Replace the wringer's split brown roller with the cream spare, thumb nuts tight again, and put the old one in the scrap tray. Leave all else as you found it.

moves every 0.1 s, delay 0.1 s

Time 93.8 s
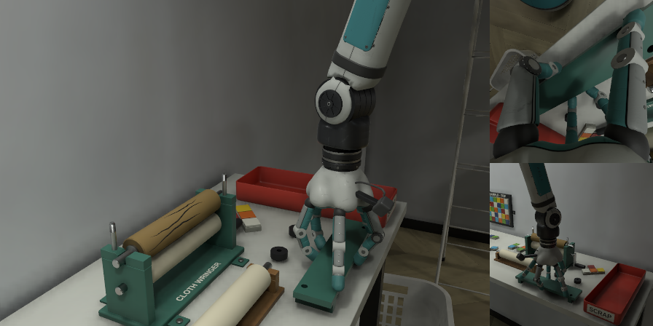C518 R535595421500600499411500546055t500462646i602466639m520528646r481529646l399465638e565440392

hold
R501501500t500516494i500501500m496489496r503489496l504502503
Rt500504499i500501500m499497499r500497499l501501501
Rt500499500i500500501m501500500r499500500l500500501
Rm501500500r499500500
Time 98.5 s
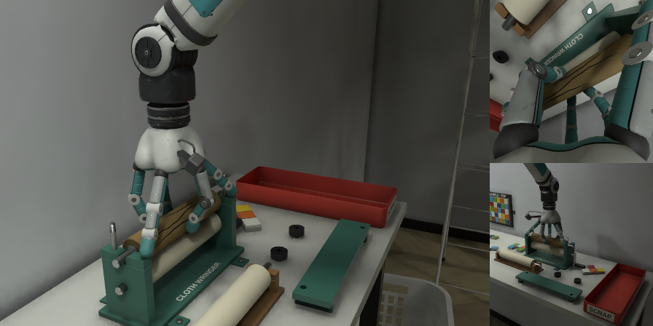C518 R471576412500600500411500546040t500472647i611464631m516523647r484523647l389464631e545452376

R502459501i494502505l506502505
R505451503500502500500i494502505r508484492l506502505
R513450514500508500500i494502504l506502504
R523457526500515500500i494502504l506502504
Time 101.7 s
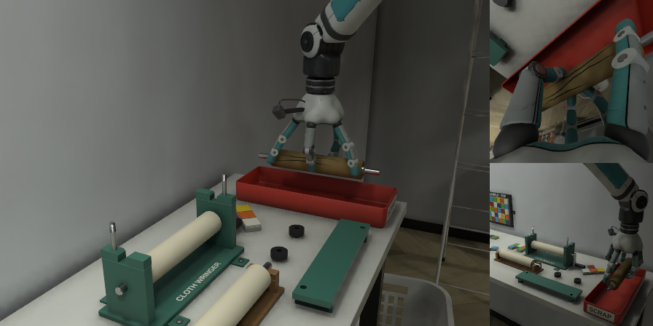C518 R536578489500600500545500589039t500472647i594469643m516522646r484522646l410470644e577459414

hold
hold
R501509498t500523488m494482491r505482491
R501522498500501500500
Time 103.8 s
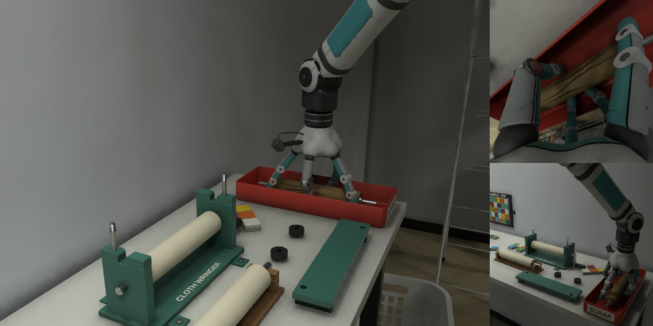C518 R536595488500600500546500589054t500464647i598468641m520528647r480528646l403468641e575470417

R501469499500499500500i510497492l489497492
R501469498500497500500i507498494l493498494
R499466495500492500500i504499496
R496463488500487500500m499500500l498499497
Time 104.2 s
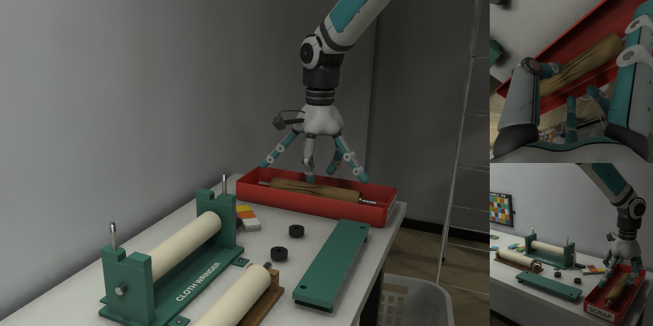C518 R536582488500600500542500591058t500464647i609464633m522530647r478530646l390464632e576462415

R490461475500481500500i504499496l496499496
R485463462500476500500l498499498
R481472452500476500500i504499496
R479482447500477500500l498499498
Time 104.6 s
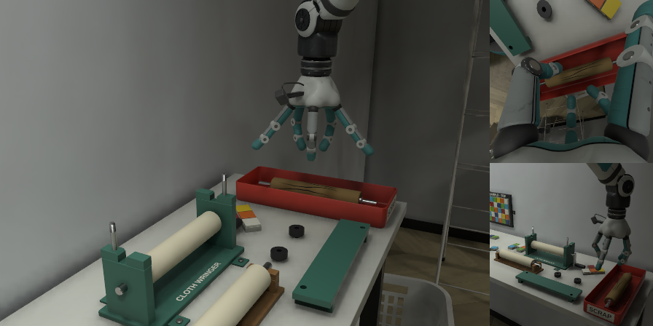C518 R531566476499600500513500599057t500464647i610465632m521530647r478530646l391465633e576447407

R478490445499478499500l496499496
R478496445499480499500
R478500444500481500500
R478502444500481501500l498499498
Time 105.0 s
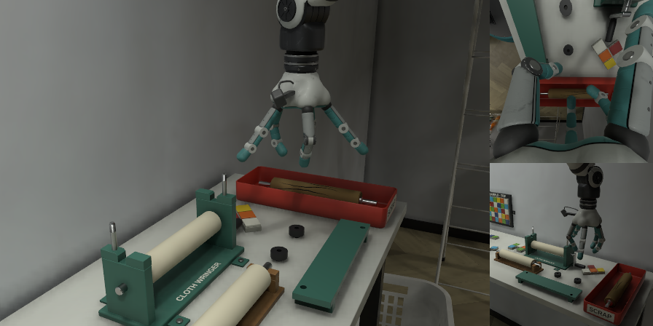C518 R521563451500600500480500598057t500464647i609465632m521530647r478530646l391465632e573435394

R478503445499482500500
R478504445499483500500
R478504445499482500500l496499496
R478504446500482501500
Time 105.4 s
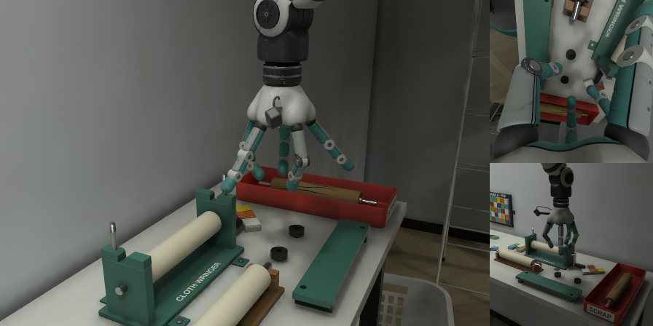C518 R511565427500600500454500589057t500464647i609465632m521530647r478530646l391465633e568430383

R478505446500482501500
R479506445499482500500l498499498
R479507445499482500500
R478508447499482500500
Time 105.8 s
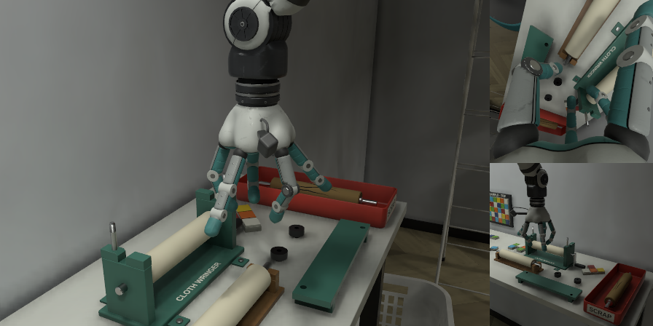C518 R501568402500600500431500573057t500464647i609465632m521530647r478530646l391465633e562429372

R480510450499482500500l496499496
R483512455500483501500
R488513468500486501500
R493512481499490500500l498499498
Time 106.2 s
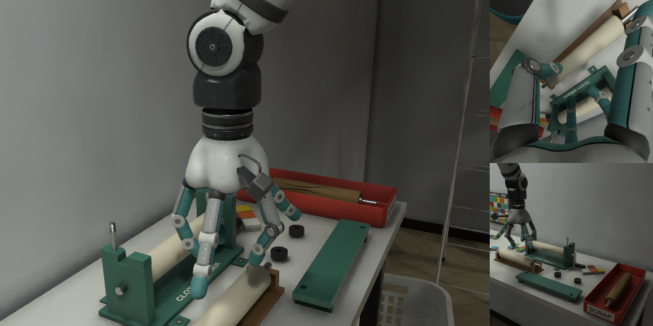C518 R492573381500600501414499552057t500464647i609465632m521530647r478530646l391465632e555431362

R498507492499495500500
R500501498
Rl496499496
hold
hold
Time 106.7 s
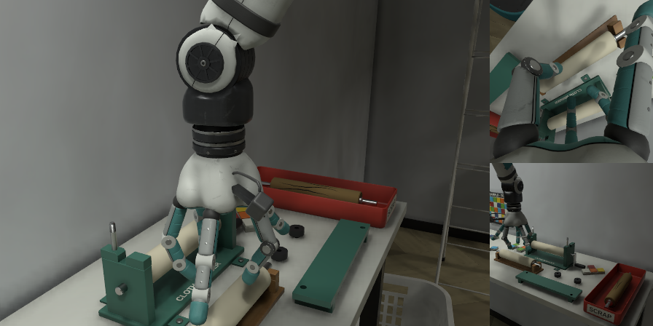C518 R491576378500600500411500546057t500464647i609465632m521530647r478530646l391465632e552434360

Rl498499498
R502500501
R502500502
R502500503l496499496
R502499502
hold
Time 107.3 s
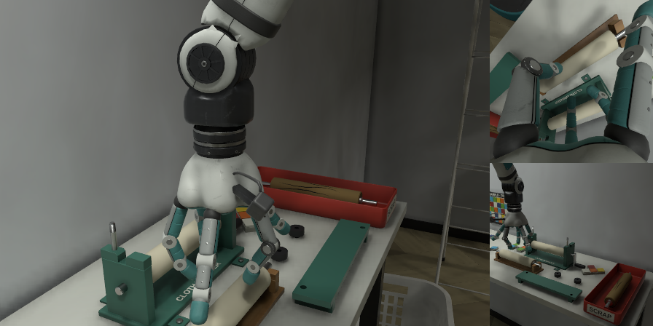C518 R491576378500600500411500546057t500464647i609465632m521530647r478530646l391464633e552434361

hold
R501510500
R501521500
R501528500
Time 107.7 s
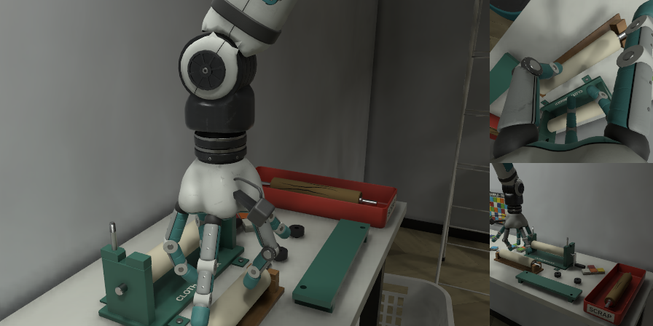C518 R491579378500600500411500546057t500464647i609465632m521530647r478530646l390465632e551435361

R501530500
R501524500
R501516500
R501507501
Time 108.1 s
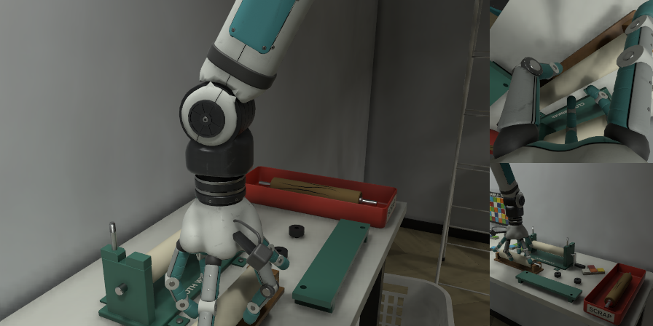C518 R491591378500600500411500546057t500464647i609465632m521530647r478530646l390465632e546443362

hold
hold
hold
R501499500t500504500m498497500r502498500l497499497
Rt500508500m496494500r504495500
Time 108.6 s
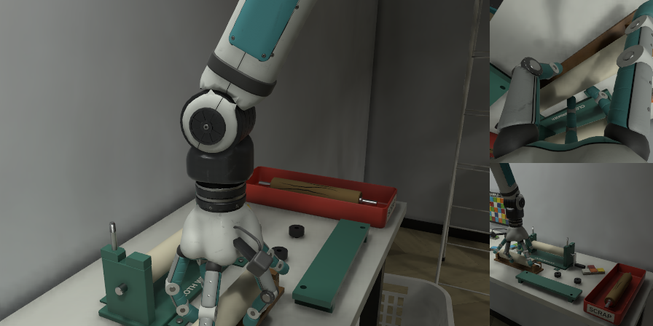C518 R491592378500600500411500546057t500464647i609465632m521530647r478530646l390465632e545444363

Rt500511500m494492500r506492500
Rt500511500m494491500r506491500
Rt500501500m497495500r506491500
Rt500508495i502499498m496494496r503496497l498499498
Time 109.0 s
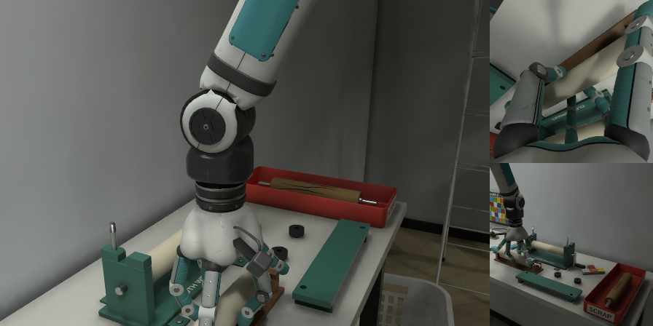C518 R491592378500600500411500546042t500472648i609465632m517524648r483524647l390465632e545444363

Rt500517490i499500500m492488492r507490493l501500500
R502498500t500524487i496501503m489484490r509487491l504501503
R501487500i495502504m490485491r509486492l505502504
R501474501i496501503m491484492l504501503
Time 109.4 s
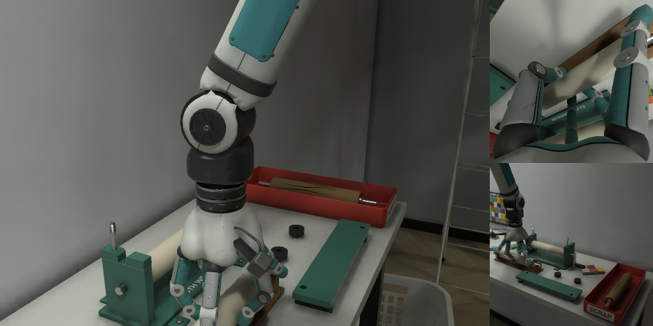C518 R491592378500600500411500546039t500473646i604466637m515523646r484523646l396466637e545444363

R500459503i498501501r509485492l502501502
R498448507i499500500m492483491r508485492
R491447518
R485453529
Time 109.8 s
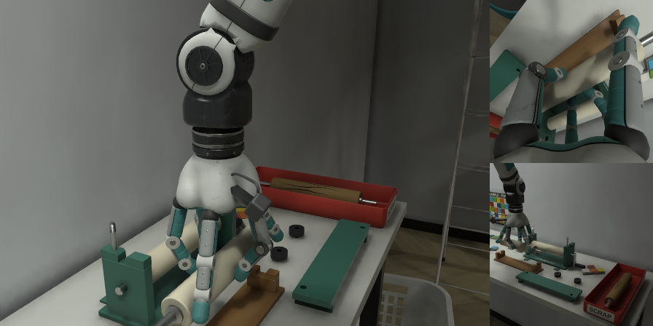C518 R490574380500600500411500546039t500473646i597469642m515523646r484523646l400468640e552434361

R479462538
R475471543i504499497l501500501
R475478546500499500500
R476483545
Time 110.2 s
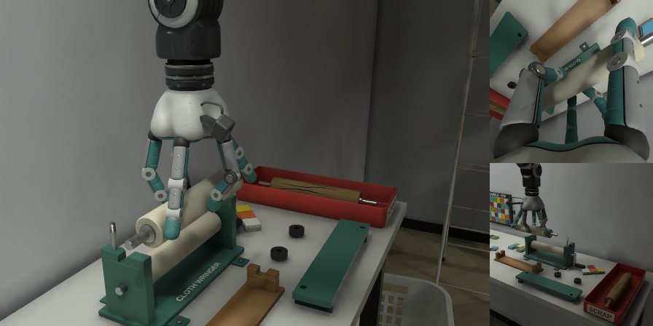C518 R480559397500600500411500546039t500473646i595469643m515523646r484523646l399467640e555433366

R481498536
R487513525
R494521513t500521489m493482491r507484492
R499519504
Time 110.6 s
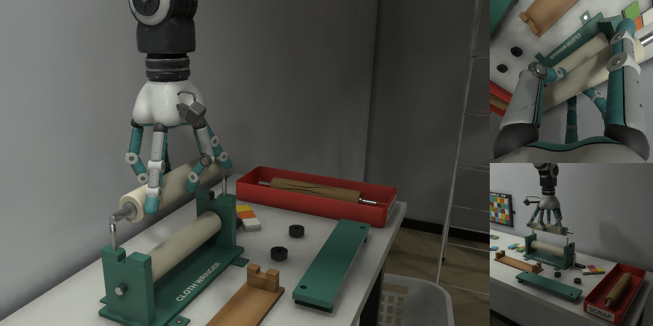C518 R472561412500600500411501545039t500473646i595469643m515523646r484523646l402468641e550443374

R501510500
hold
R501498500
hold
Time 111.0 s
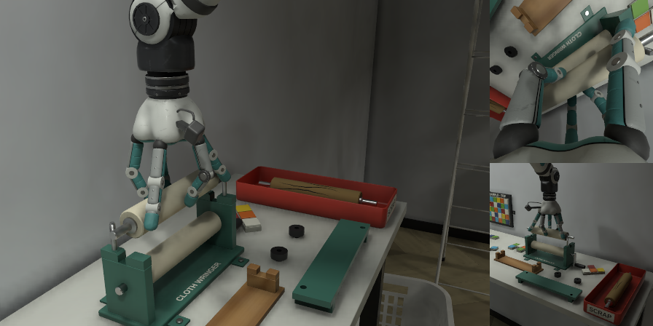C518 R471566412500600500411500545039t500473646i595469643m516523646r484523646l402468641e548446375

hold
R501497500
hold
R501496499
Rm493482491r506483492
hold
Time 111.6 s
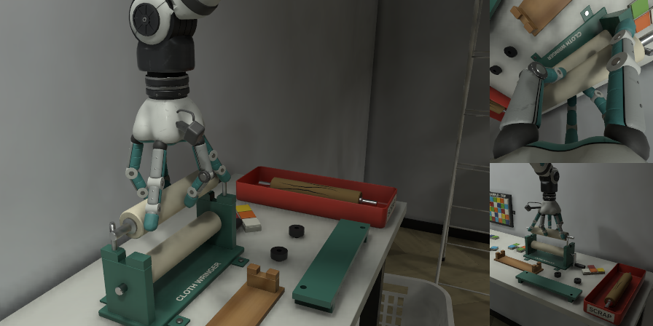C518 R471566412500600500411500545039t500473646i595469643m516523646r484523646l402468641e548446375

hold
R501508501
R502517501
R502518501500501500500
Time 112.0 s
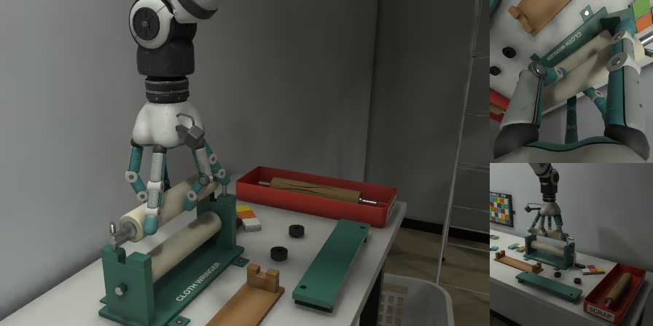C518 R471569412500600500411500545039t500473646i595469643m516523646r484523646l402468641e547447375

R501512501
R501509500
R502508500
R501504500m494482491r506483492
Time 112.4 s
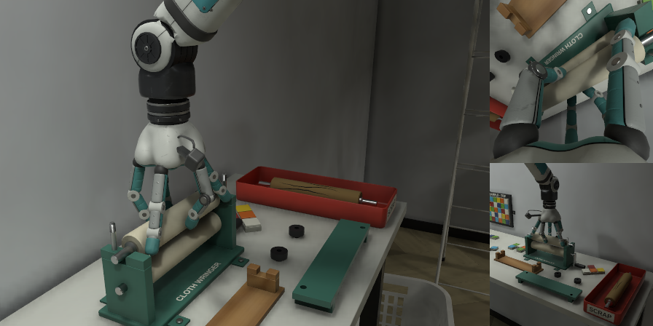C518 R471575412500600500411500546039t500473646i595469643m516523646r484523646l401468641e545451376

hold
hold
hold
R502501501t500517492i504499498m495487494r505488494l498500499
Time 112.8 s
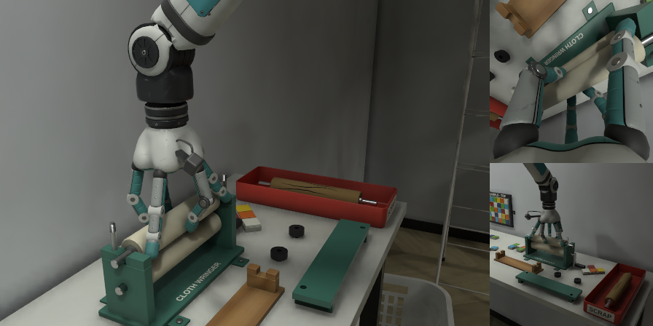C518 R471576412501600501411500546039t500473647i595469643m516523646r484523646l400467640e545452376

Rt500506497i501500499m499495498r501496498l500501500
Rt500499500i499500500m501500500r500501500l500501500
Ri499500501m501501500l501500501
Rr499501500l498500499
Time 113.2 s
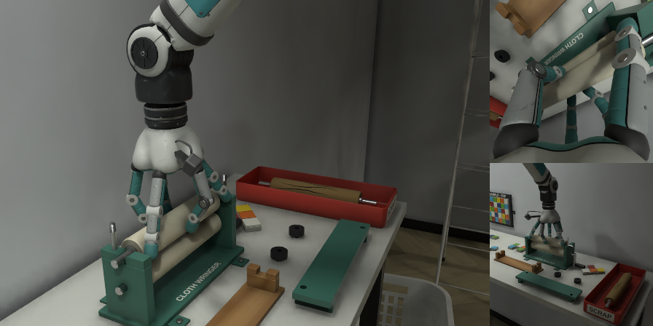C518 R471576412502600502411501546042t500470647i595469643m516523646r484524646l399467639e544452376

Rt500500499m501501500l499500499
Rt500497499i502500499m502502500r497502500l498500498
R503498501t500493499i507498495m505505500r496505500l494498496
R502489501t500490499i508497494m506508500r494508500l486496489
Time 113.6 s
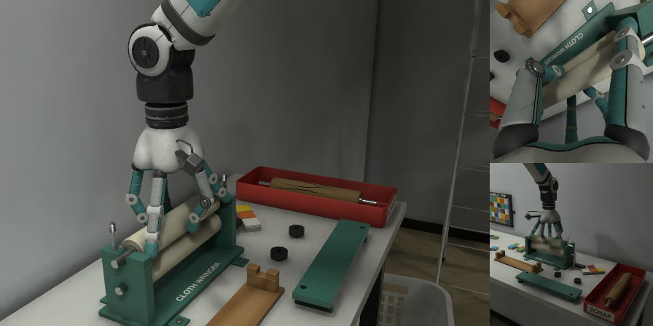C518 R471576412501600501411500546046t500468646i597469642m518525646r482525646l400467640e545452376

R502478501t500489500i514495489m507510500r493510500l488496490
R503467500t500489500m507510500r492510500l493498494
R506461500i508498493l496499496
R519465503i504499496l496499496
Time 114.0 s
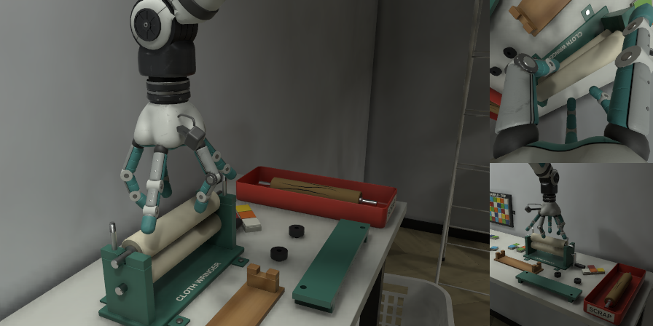C518 R472565412500600500411500546073t500455646i608465634m525536646r474536646l392465634e548447375

R535475505i504499496m502502500l494498494
R547489507i504499497
R553501508l494498494
R554510508i504499496l496499496
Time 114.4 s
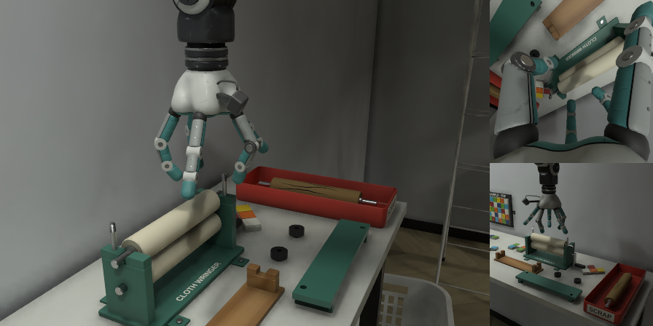C518 R488557414500600500411500546079t500453646i609465633m528538646r472538646l391465632e558434374

R553514508i503499497
R552517507l496499496
R551519507l496499496
R550521507
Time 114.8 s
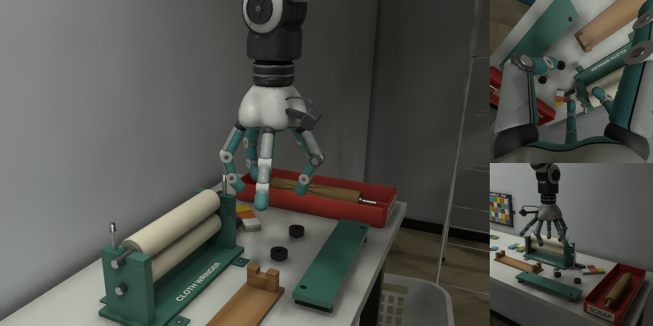C518 R511564418500600500411500546079t500453646i612464630m528538646r472538646l390465632e567427376

R548523507
R543526506
R536528505
R523524503
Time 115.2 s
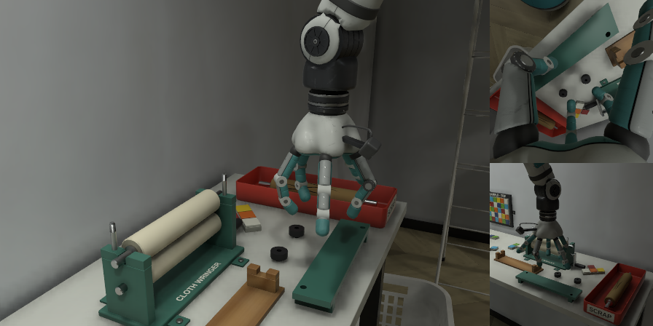C518 R530575421500600500411500546079t500453646i612464630m528538646r472538646l390465632e572427382

R512519501
R504510500
R502503500
hold
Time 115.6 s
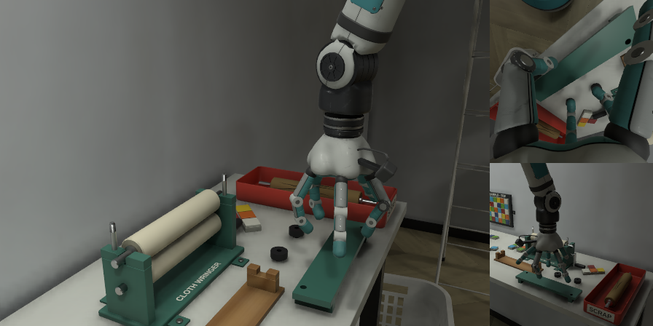C518 R535582421500600500411500546079t500453646i612464630m528538646r472538646l390465632e571431386

hold
hold
R501508499500498500500
R501518499
R501524499500498500500
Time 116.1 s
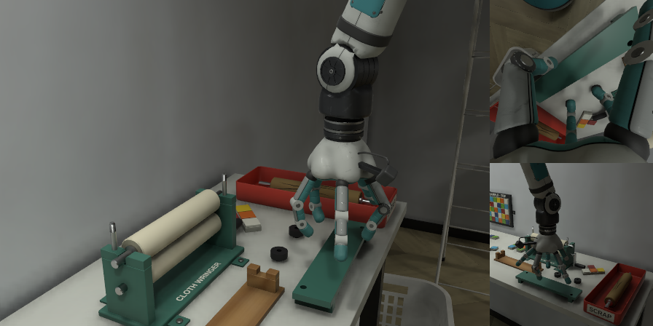C518 R535585421500600500410500544079t500453646i612464630m528538646r472538646l390465632e570432387

R501524499
R501520499
R501513500
R501506500
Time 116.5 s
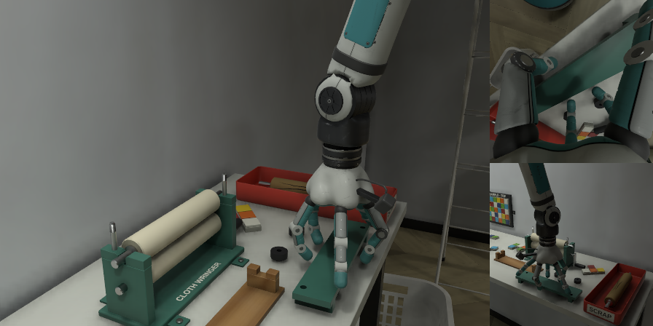C518 R535595421500600500410500543079t500453646i612464630m528538646r472538646l390465632e565439391

hold
R501500499
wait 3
Rt500503500m498498500r502498500l497499497
Rt500506500m496495500r504495500
Rt500509500m494492500r506492500
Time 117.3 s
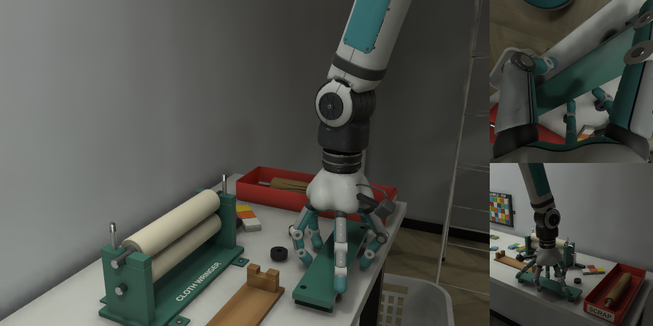C518 R535596421500600500410500543078t500453646i612464630m528538646r472538646l390465632e565440392

Rt500511500m494491500r507491500
Rt500511500m494491500r507491500
R501499500500499500500t500499500m500499500r500499500
Rt500507496i497501503m496494497r503494497l499499499
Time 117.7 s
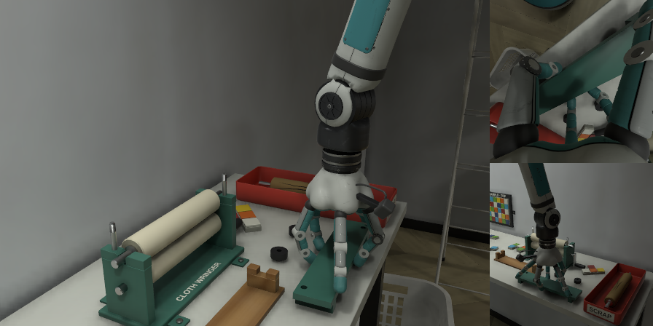C518 R535596421500600500410500543060t500463647i612464630m522531647r478531647l390465632e565440392

Rt500516492i494502505m492488494r507488494l502500502
Rt500520491m490485493r509486493l505501504
Ri494502505m492486494l507502506
Rt500521492i494502505m493484494r508485494l506502505
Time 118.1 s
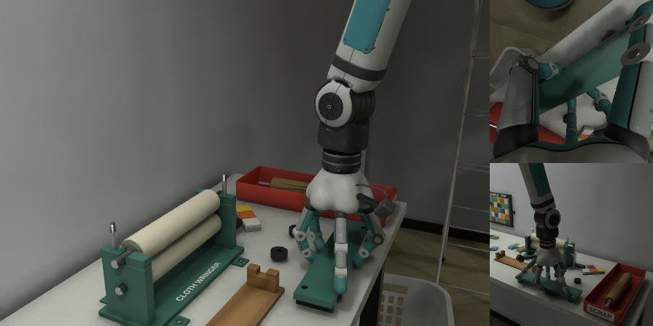C518 R535596421500600500410500543057t500464645i607465634m520530646r480530645l392465634e565440392

Ri494502505l506502505
Rt500520492i504499497r506484495l496499497
Ri506498494l493498494
Ri504499496l492498493
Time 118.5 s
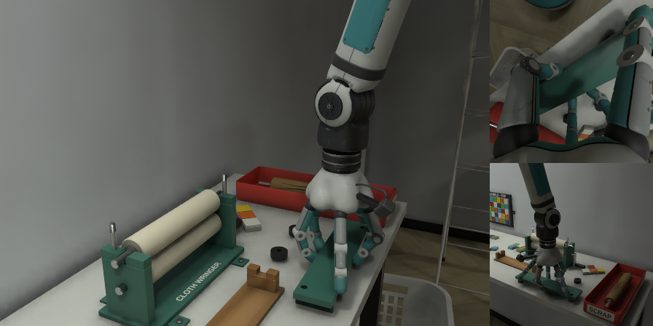C518 R535596421500600500410500543056t500464646i606465635m520531646r481531645l394465636e565440392

Ri504499496
Rl499500499
Ri504499496l501500501
Ri504499496l502500502
hold
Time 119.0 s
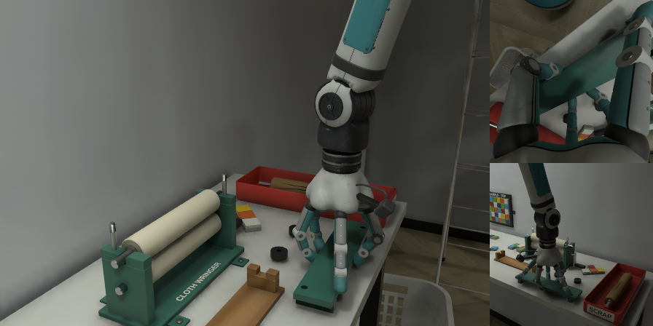C518 R535596421500600500410500543056t500464646i608465634m519530646r480530646l388463630e565440392

hold
hold
R501488499
R500475499
R495462499
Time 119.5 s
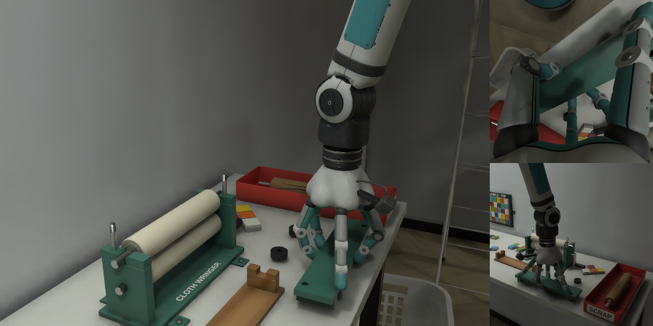C518 R535593421500600500410500543056t500464646i608465634m519530646r480530646l389463631e565439391

R490452498
R481449497
R473452496500501500500
R464458495
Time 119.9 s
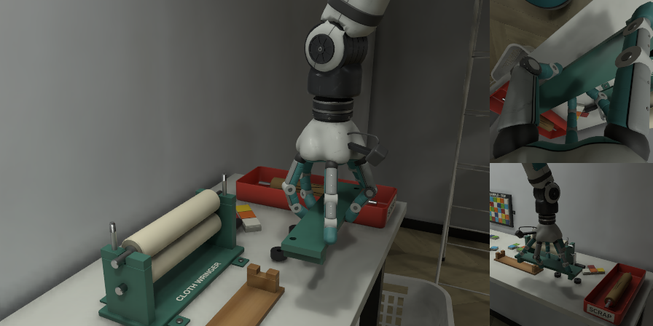C518 R529574420500600500410500543056t500464646i608465634m519530646r480530646l389463631e571428383

R459463495
R455469494
R453473493499501501500
R451477493
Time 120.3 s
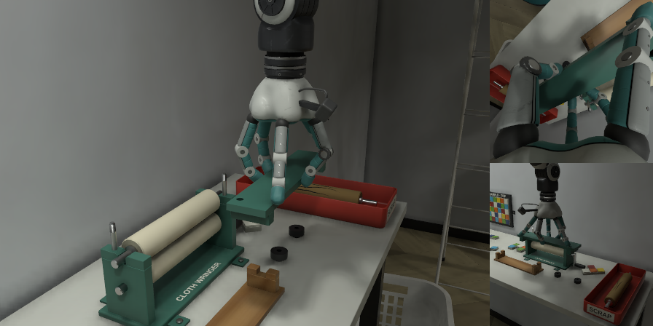C518 R510559417500600500410500544056t500464646i608465634m519530646r480530646l389463631e570425375

R449479493500501500500
R449483492
R449486492
R453495493500501501500
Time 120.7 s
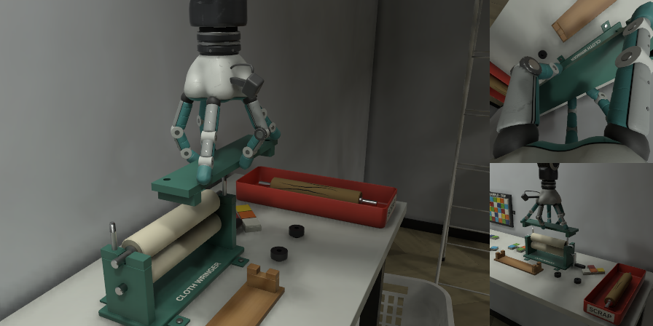C518 R487551414501600500411501545056t500464646i608465634m519530646r480530646l389463631e561430373

R459503495
R475511497
R491515499
R500509500
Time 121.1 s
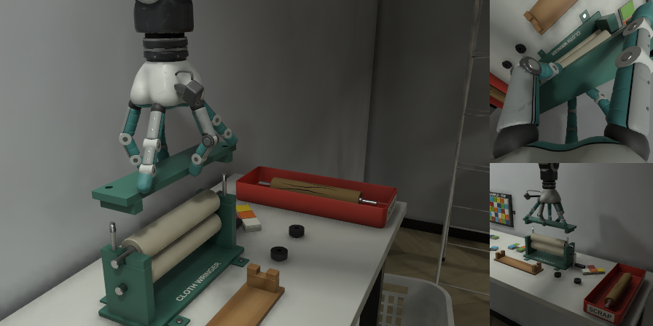C518 R471555412501600500411501546056t500464646i608465634m519530646r480530646l389463631e552440373

R502501500
hold
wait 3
R502498501
hold
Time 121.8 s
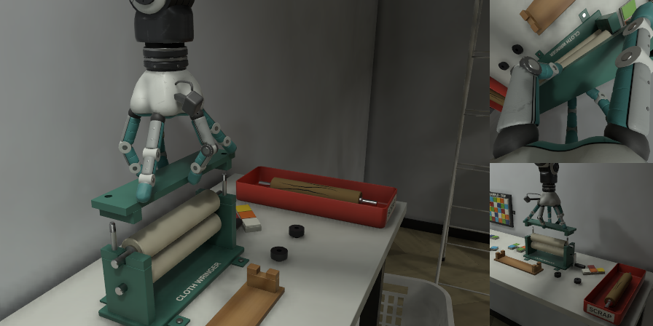C518 R471557411500600500411500546056t500464646i608465634m519530646r480530646l389463631e551441373

hold
hold
R501501501500499500500
R500504502
R501504502
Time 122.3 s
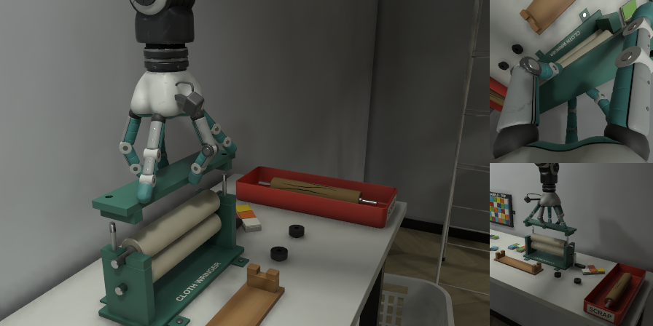C518 R471557412500600500411500545056t500464646i608465634m519530646r480530646l389463631e550442374

R501504501
R501504500
R501503500
R501500500
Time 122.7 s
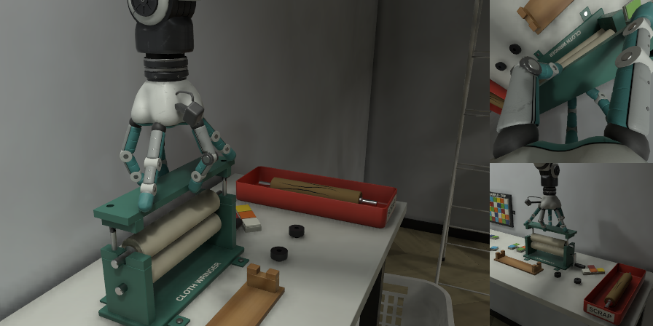C518 R471561412500600500411500545056t500464646i608465634m519530646r480530646l389463631e549444374

hold
hold
R502504501
R502510501
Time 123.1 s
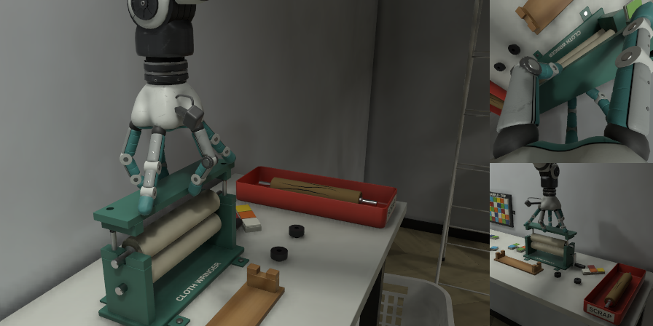C518 R471561412500600500411500545056t500464646i608465634m519530646r480530646l389463631e549444374

R501513500
R501512500
R501509500
R502505500
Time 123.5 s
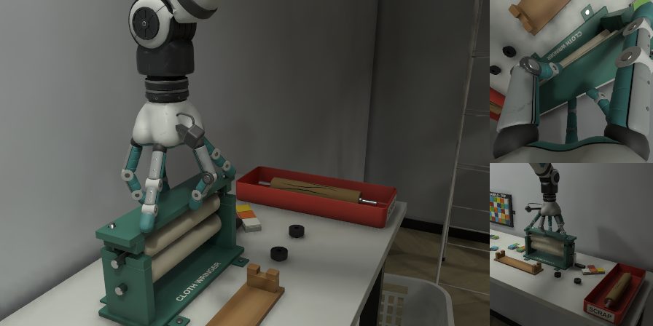C518 R471568412500600500411500545056t500464646i608465634m519530646r480530646l389463631e547447375

R502502500
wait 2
R501500500t500510496i502499498m497492497r503492497
Rt500499500i501500500m500499500r500499500
Rm500501500r500501500
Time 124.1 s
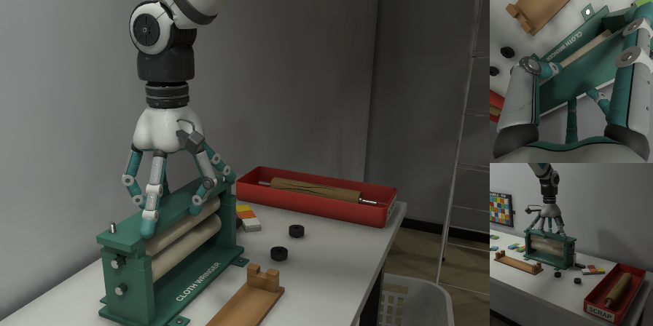C518 R471569412500600500411500545057t500463646i608465634m519530646r480530646l389463631e547448375

R502499500m501501500r499501500
Rt500500499i500500501
Rt500499500m501501500r499501500
Rt500495500i500499500m504503500r496504500
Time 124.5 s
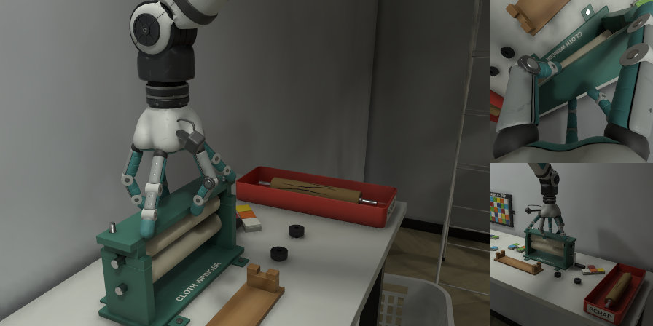C518 R471569412500600500411500545060t500462646i609465633m520532646r479532646l389463631e547448375

R501497501t500491500i502499498m508507500r492508500l499500499
R501486501t500492500i504499496r493506500
R502472500i504499496m504504500l498500498
R503460500t500499501
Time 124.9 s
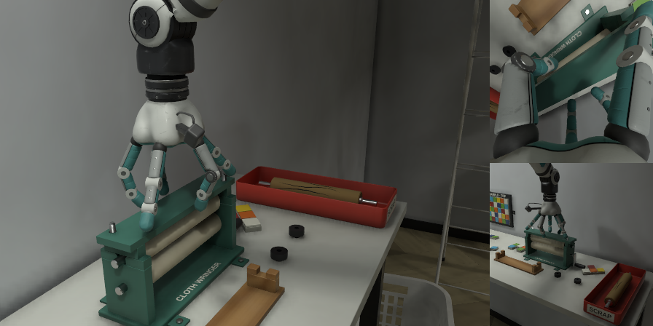C518 R471565412500600500411500545078t500453646i608465633m527538646r473538646l389463631e548447375

R505454502i503499498m501500501
R514467505
R523487508i504499496
R524504509i503499497
